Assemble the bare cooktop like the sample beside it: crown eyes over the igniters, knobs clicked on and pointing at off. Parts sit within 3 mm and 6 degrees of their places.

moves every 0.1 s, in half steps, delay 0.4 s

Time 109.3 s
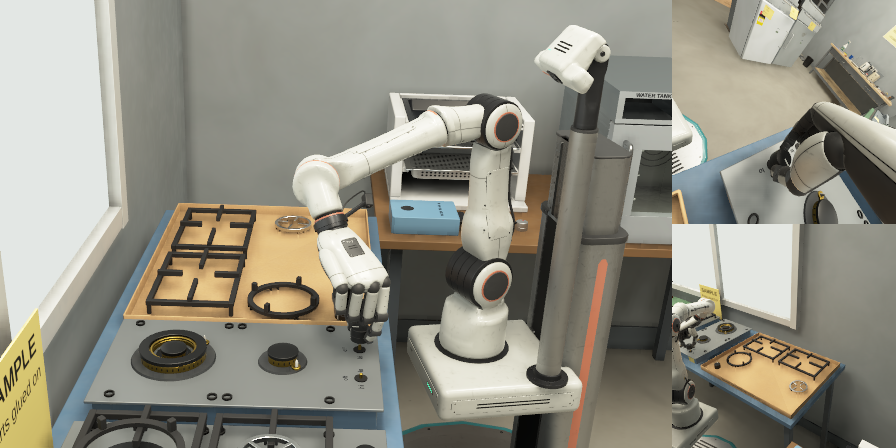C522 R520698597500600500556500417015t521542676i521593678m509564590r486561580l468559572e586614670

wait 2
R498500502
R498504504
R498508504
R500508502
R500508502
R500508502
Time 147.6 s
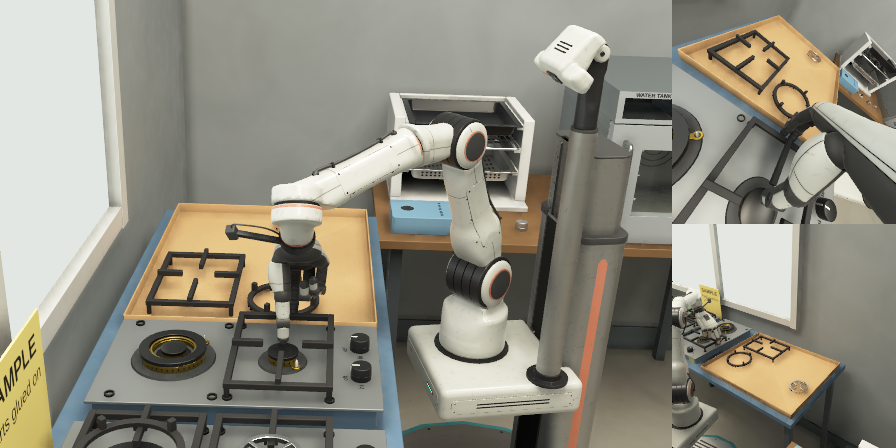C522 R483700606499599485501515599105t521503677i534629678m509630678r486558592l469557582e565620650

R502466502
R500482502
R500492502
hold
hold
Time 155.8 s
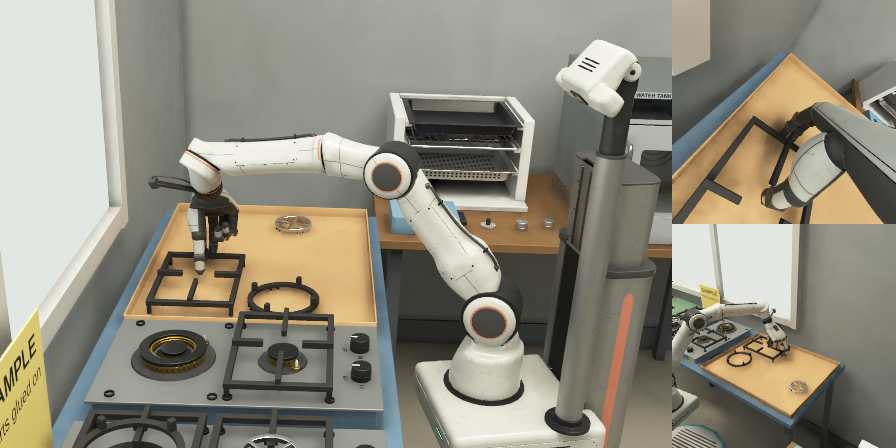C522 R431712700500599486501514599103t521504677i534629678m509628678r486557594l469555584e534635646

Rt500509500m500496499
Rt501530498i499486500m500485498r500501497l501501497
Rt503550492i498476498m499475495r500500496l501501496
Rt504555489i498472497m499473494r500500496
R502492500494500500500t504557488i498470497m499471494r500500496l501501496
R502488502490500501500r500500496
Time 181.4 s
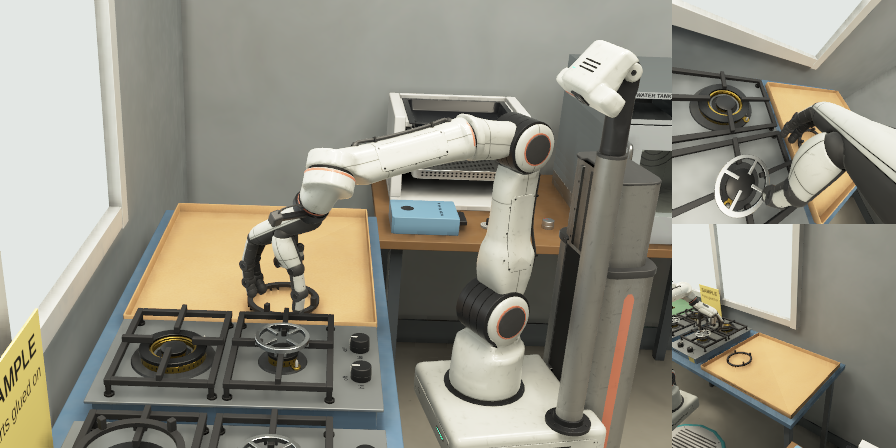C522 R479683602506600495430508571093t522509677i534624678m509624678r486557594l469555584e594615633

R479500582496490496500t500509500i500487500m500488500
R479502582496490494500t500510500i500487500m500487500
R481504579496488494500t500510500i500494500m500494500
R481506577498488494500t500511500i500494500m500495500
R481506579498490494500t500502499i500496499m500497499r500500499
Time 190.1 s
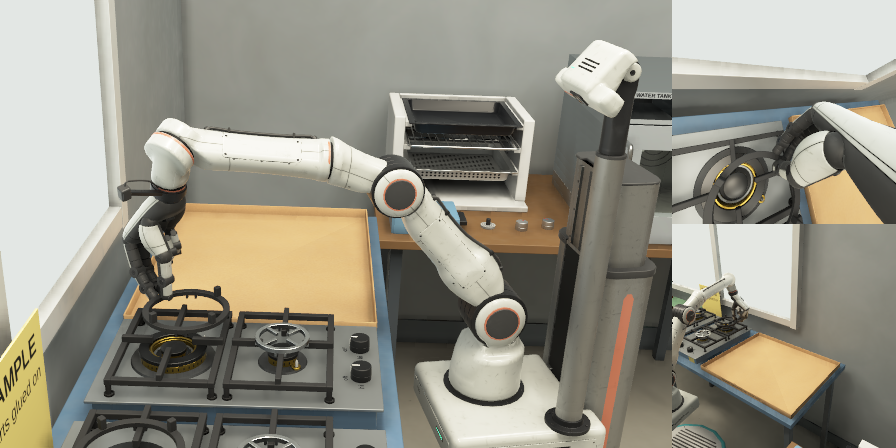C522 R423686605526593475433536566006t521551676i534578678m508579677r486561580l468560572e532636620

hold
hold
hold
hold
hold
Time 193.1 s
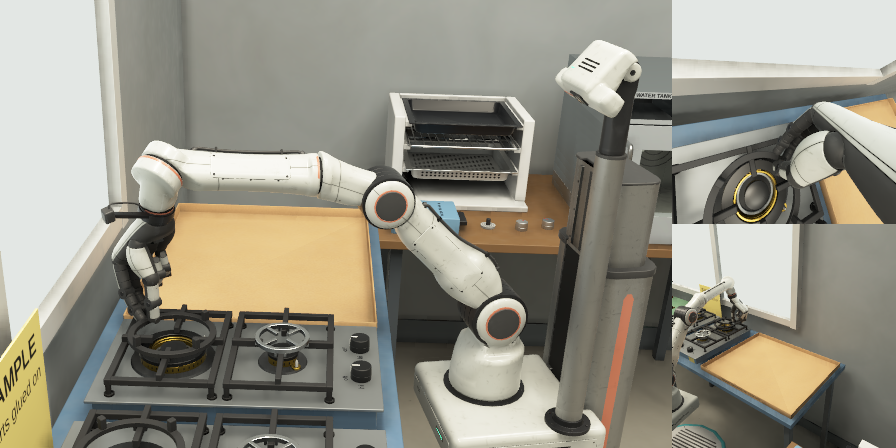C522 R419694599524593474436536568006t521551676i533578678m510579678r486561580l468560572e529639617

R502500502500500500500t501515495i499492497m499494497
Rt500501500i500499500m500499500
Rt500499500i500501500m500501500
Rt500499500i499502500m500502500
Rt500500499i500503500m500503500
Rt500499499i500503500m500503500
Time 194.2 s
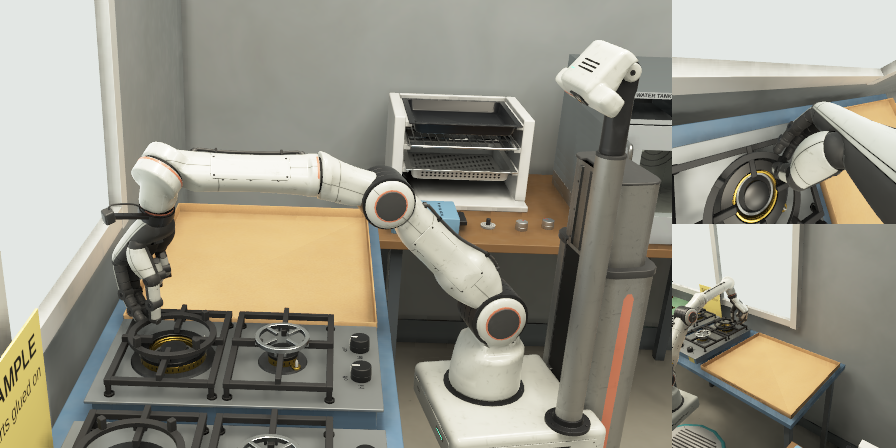C522 R419695599524593474436536568014t521547676i533582678m509583678r486561580l468560572e529639617

R502470500r500500503l501500502
R506448502t500494500i500506500m499506500l500500502
R512430503t500489500i500511500m499511500r500500503l500500502
R526420506r500500503l500500502
R547422509m500505500r500499502l501500502
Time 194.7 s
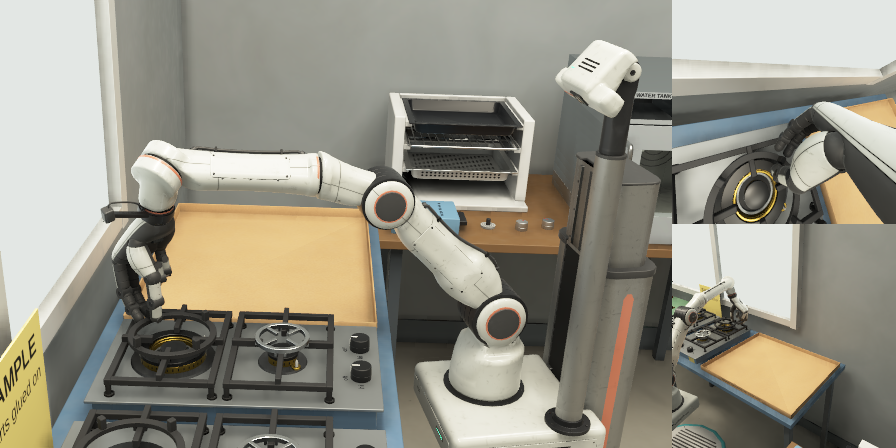C522 R419693599524593474436536568023t521544676i533589678m509589678r486558589l469556580e529639617

R565432510
R579446509l501499501
R580464505
R574480499
R558492494
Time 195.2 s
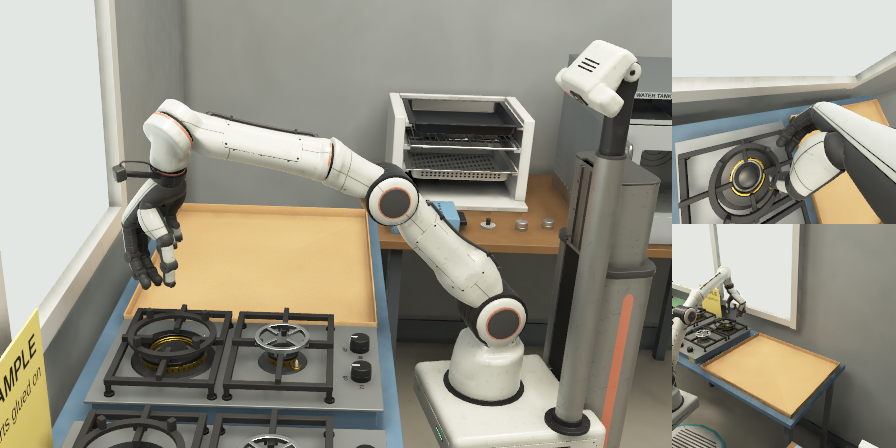C522 R429672600524594474436535568045t521534676i533600678m509600678r486557594l470556584e534634618

R540496491
R524498492
R512498497
hold
hold
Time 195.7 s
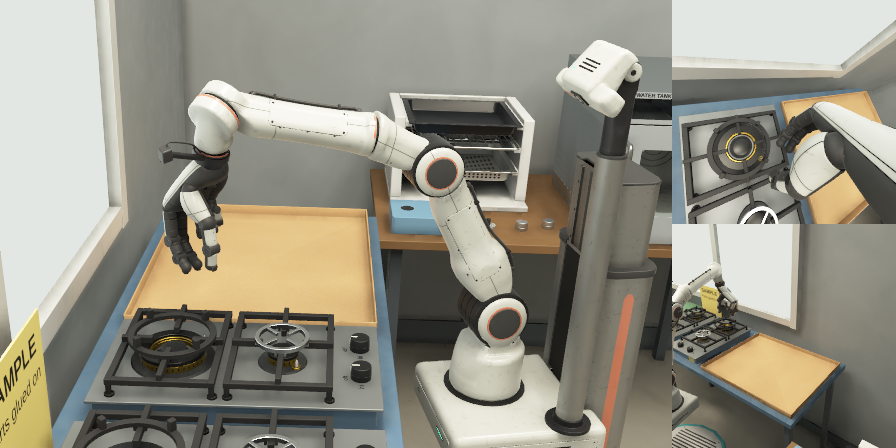C522 R445667600524593473436535568045t521533676i533600678m509600678r486557594l470555584e551624621

hold
hold
hold
hold
hold
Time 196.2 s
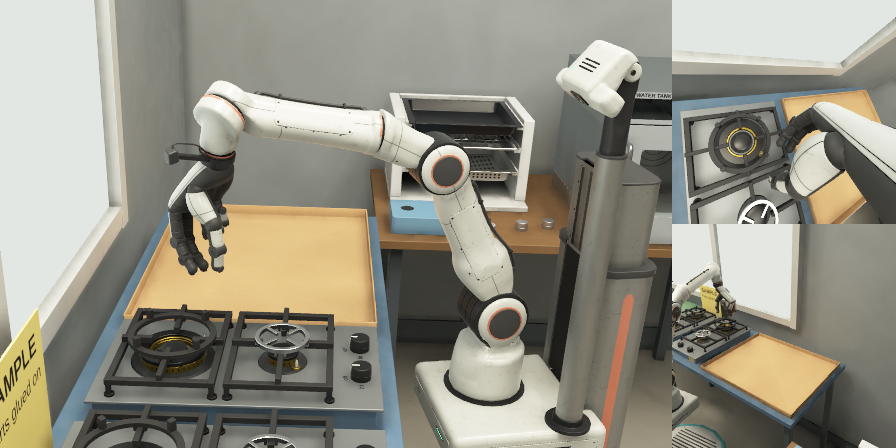C522 R447667599524593474436536568045t521533676i533600678m509600678r486557594l470555584e553622621

hold
hold
hold
hold
hold
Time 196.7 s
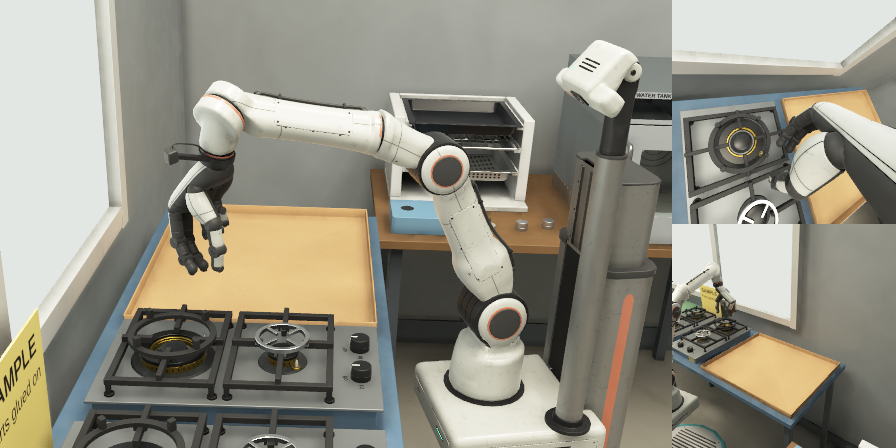C522 R447667599524593474436536568045t521533676i533600678m509600678r486557594l470555584e553622621

hold
hold
hold
hold
hold
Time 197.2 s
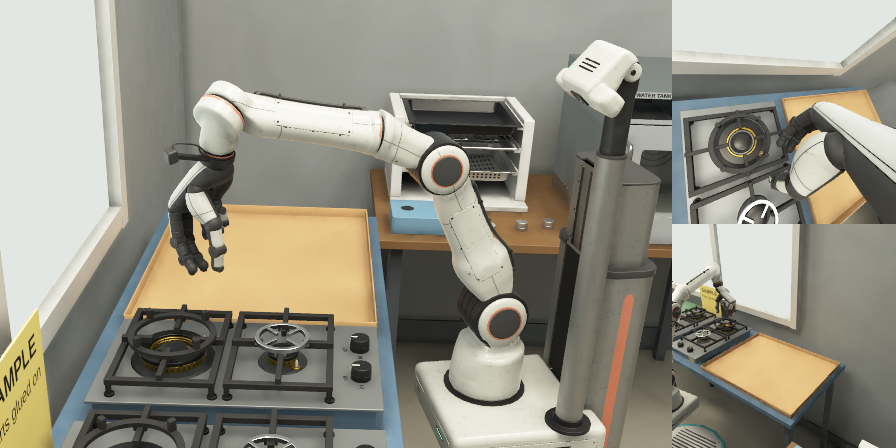C522 R447667599524593474436536568045t521533676i533600678m509600678r486557594l470555584e553622621

done
